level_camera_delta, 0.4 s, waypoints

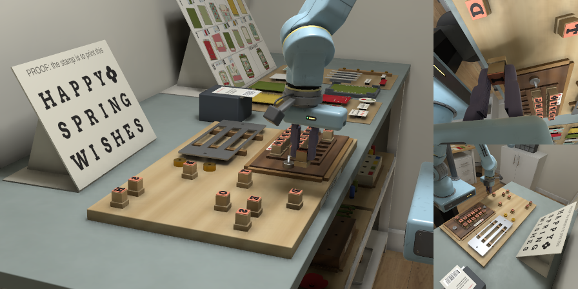R 154 363 1094, -2 100 2, -91 -2 42, 19. Camera 1287, 1 31 95, 100 -2 0

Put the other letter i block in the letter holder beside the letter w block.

R546500637507497502496
